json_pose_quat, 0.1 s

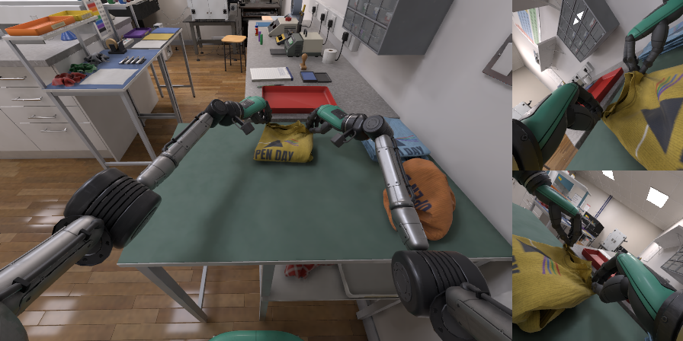R 694 -186 951, 47 28 -84, 72 43 55, 0, tips 16 44 122, 20 57 125, 4 55 125, -13 51 122, -28 53 109. L 734 -35 955, 39 -39 -83, -59 59 -55, 0, tips 12 -48 121, 18 -57 126, 4 -52 124, -13 -49 122, -27 -51 109. Base. Head 0 42. Camera 115 0 1353, 69 0 -72, 0 -100 0
{"right": {"position": [0.694, -0.186, 0.951], "rotation": [0.139, 0.472, 0.834, 0.249], "gripper": 0.000, "thumb": [0.016, 0.044, 0.122], "index": [0.020, 0.057, 0.125], "middle": [0.004, 0.055, 0.125], "ring": [-0.013, 0.051, 0.122], "little": [-0.028, 0.053, 0.109]}, "left": {"position": [0.734, -0.035, 0.955], "rotation": [0.112, -0.366, 0.885, -0.266], "gripper": 0.000, "thumb": [0.012, -0.048, 0.121], "index": [0.018, -0.057, 0.126], "middle": [0.004, -0.052, 0.124], "ring": [-0.013, -0.049, 0.122], "little": [-0.027, -0.051, 0.109]}, "base": [0.000, 0.000, 0.000], "head": [-0.001, 0.732]}

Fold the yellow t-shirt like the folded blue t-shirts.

{"right": {"position": [0.704, -0.188, 0.950], "rotation": [0.144, 0.475, 0.832, 0.250], "thumb": [0.019, 0.067, 0.110], "index": [0.020, 0.040, 0.118], "middle": [0.004, 0.048, 0.121], "little": [-0.028, 0.054, 0.109]}, "left": {"position": [0.742, -0.038, 0.953], "rotation": [0.112, -0.366, 0.884, -0.267], "thumb": [0.018, -0.069, 0.110], "index": [0.019, -0.038, 0.117], "middle": [0.004, -0.046, 0.122], "little": [-0.027, -0.052, 0.109]}, "head": [-0.001, 0.734]}
